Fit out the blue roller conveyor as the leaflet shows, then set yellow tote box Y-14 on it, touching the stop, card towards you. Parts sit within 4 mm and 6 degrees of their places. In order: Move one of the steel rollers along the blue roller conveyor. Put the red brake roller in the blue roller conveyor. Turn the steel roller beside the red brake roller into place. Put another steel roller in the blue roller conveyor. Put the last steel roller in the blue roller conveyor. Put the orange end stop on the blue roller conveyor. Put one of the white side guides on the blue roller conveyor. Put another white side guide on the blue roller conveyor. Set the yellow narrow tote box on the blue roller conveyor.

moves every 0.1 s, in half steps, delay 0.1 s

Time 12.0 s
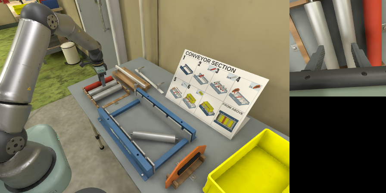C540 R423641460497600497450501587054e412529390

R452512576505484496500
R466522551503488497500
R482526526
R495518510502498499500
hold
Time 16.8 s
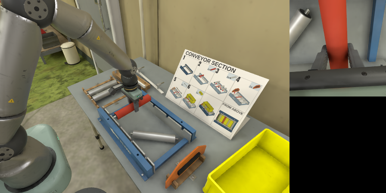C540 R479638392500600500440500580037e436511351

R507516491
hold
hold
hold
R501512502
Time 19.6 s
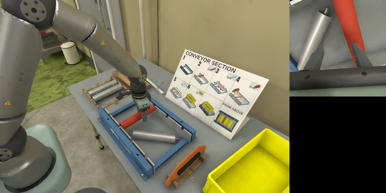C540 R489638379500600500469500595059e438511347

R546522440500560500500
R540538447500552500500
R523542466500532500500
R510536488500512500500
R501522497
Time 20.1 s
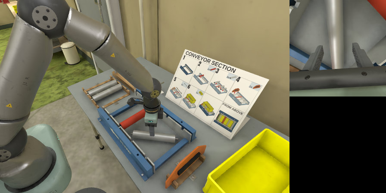C540 R500645365500600500518500598059e446516346

R500508500500500500500
hold
R500500500
R500502500
R500514500
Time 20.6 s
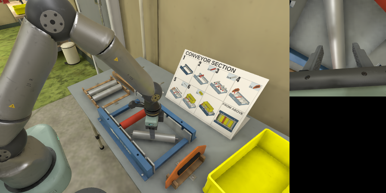C540 R500648365500600500519500598059e447518346

R500528500500500500496
R499542498500502500500
R499548498500502500495
R499542498
R499528498
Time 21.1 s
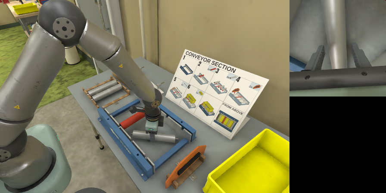C540 R500655364500600500520500598054e452522348

R500514500
hold
hold
R500500500500500500471
hold
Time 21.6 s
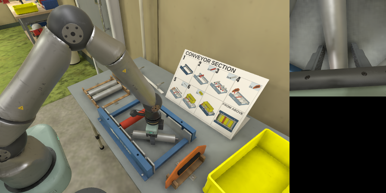C540 R500660364500600500520500598054e454525349

hold
hold
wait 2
R500478500
R500452500
R498422501500494500500
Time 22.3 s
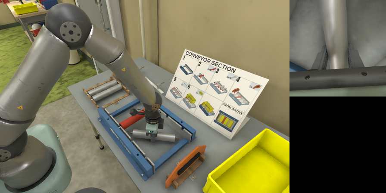C540 R500657364500600500520500598037e453524349

R497406503500484500500
R496416506500464500500
R495440508500444500500
R494466513500436500500
R492484514500434500500
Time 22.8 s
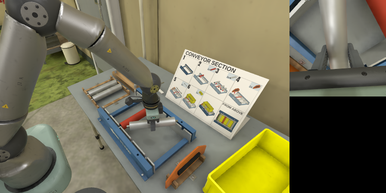C540 R499638366500600500487500599037e442513343

R492500514500436500500
R493508511500444500500
R494520507500462500500
R497528503500480500500
R499520503
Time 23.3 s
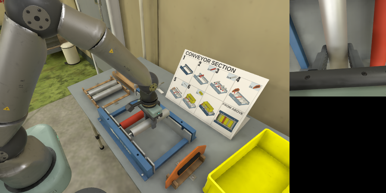C540 R497640368500600500442500581037e444513340

R499506503500498500500
hold
R500498500
hold
hold
R499510498
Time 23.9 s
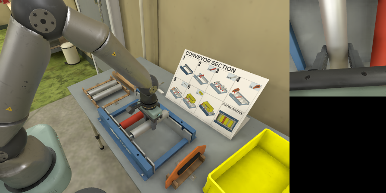C540 R497642369500600500440500580037e446514340

R499524496
R499528498
R500526500
R500524500
R500520500
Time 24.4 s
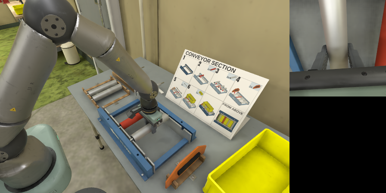C540 R497649368500600500440500580037e449517342

R499510498500500500500
R499502498
hold
hold
R500502500500500500519
hold
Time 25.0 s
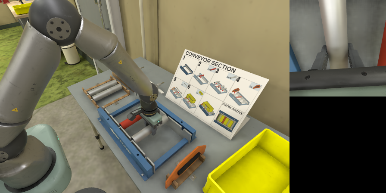C540 R497651368500600500440500580037e451519342

hold
hold
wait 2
R500478500
R499454503
R488436513
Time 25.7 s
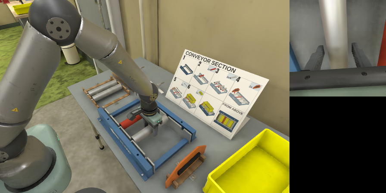C540 R496651368500600500440500580056e450518342

R476428528
R460442552
R444466572
R437484582
R435490582
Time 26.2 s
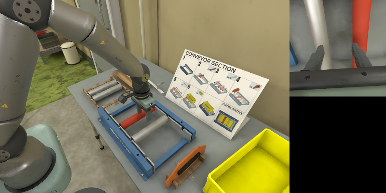C540 R488634379500600500440500580056e437510343

R435496582
R434500585
R435500584e481504535
R435500584e483506534
R435500582
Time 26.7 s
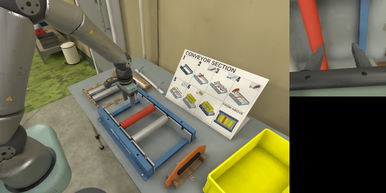C540 R470633402500600500440500580056e430509354

R433500583
R435500584
R435502582
R435502582
R435502582500500500497
